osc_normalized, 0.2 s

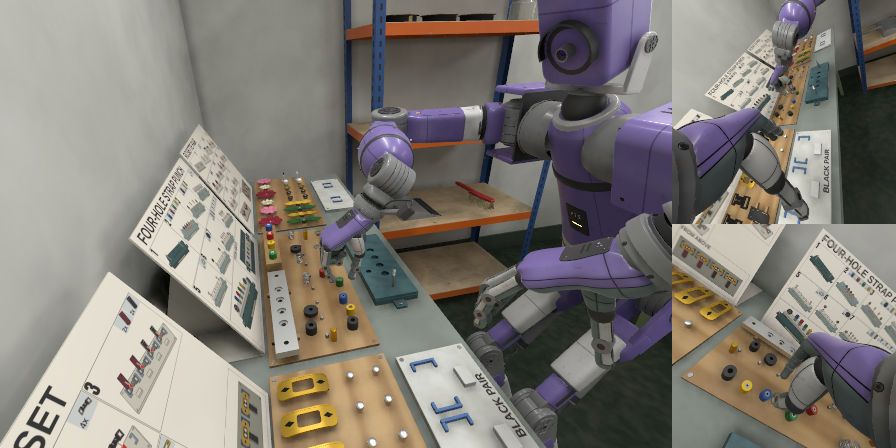R 571 -13 68, 0 0 -100, 100 1 0, 13, tips 15 27 124, 15 67 126, 6 44 75, -10 40 66. L 411 315 186, 0 -1 -100, -59 81 -1, 96, tips 15 12 123, 21 -106 124, 4 -106 125, -13 -107 122. Base. Camera 696 554 478, -18 -88 -45, -98 21 -3

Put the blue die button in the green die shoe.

[0.003, 0.004, -0.105, 0.000, 0.000, 0.007, 0.73, 0.000, 0.000, 0.000, 0.000, 0.000, 0.000, 0.000, 0.000, 0.000, 0.000, 0.000, 0.000, 0.000, 0.000, 0.000, 0.000, 0.000, 0.000, -1.00, 0.000, 0.000, 0.000, 0.000, 0.000, 0.000, 0.000, 0.000, 0.000, 0.000, 0.000, 0.000, 0.000, 0.000, 0.000]
